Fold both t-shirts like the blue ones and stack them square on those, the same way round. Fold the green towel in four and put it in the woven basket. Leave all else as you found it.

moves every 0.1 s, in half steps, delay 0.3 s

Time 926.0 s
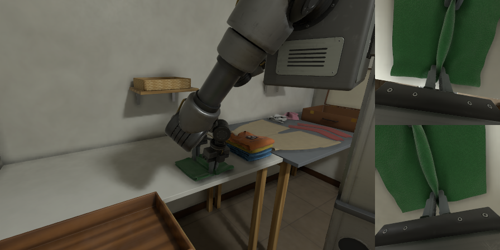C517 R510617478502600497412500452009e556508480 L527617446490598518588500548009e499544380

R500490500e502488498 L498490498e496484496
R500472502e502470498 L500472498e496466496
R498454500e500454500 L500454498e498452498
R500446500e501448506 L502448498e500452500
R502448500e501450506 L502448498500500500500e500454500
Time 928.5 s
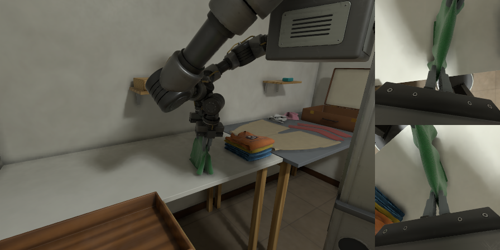C517 R514588482491599493401491490008e570486503 L518588446489597520599509509009e484514388

R507478511497530514500 L471476515499530512500e472446526
R505476510499528514500 L471474515499530512500e474446526
R501474512499528514500 L469472517501528514500e478446524
R501474512499528514500 L467474519501528516500e481454518
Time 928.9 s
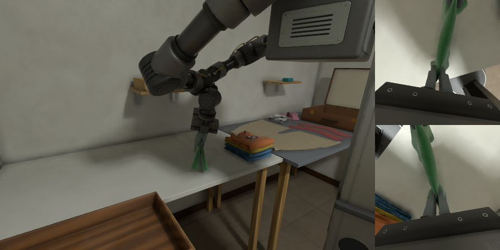C517 R516584485481598493402482511008e578486511 L512584449485597521598518489009e478504394

R501474512499526516500 L468474521503528516500e485466509
R499474512502526518500 L468474523503528516500e484472503
R497474512504526518500 L466474523506528518500e484474499
R495474512504524518500 L466474523506526518500
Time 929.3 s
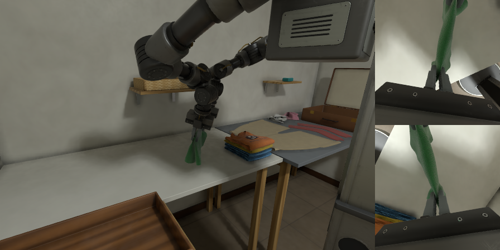C517 R516578487471596498408473529008e586486516 L505579453480595526592527470009e474495397

R497480508503520514500 L473478518505520514500
R497486506503514512500 L481484514505514510500
R498492504503508506500 L491492507
L496498502502504504500
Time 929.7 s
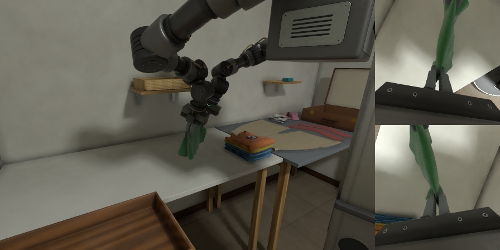C517 R516573489460592505418462543008e591486519 L499574458475591533582538457009e471490397

hold
hold
hold
hold
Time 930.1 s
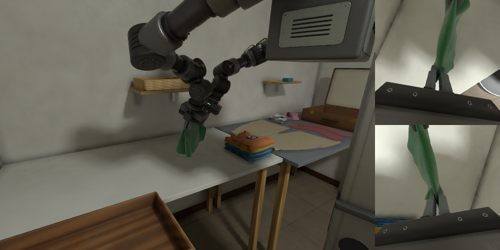C517 R515573490458591508420460545008e592487520 L498573459474590535579541455009e471489396

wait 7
R496490502503506506500 L491490507503506506500
R493480507503510512500 L481478514505512510500
R489466511508516517500 L470464523509516515500
R485454513510518521500 L462454527512520519500
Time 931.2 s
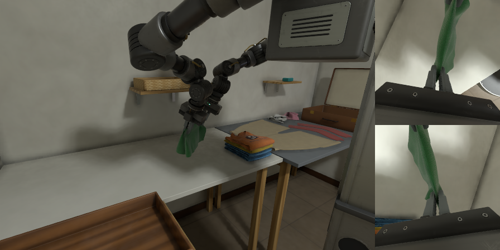C517 R515572490458591508420459545008e592487520 L498573459474590535579541454009e470489396

R481444516510518523500 L460446527514520521500
R479440516512516523500e505486508 L462440527516518519500e475458484
R477440516512512521500e499482506 L466440525516514519500e477458486
R477438516514510519500e497480506 L468436525516512519500e479460488
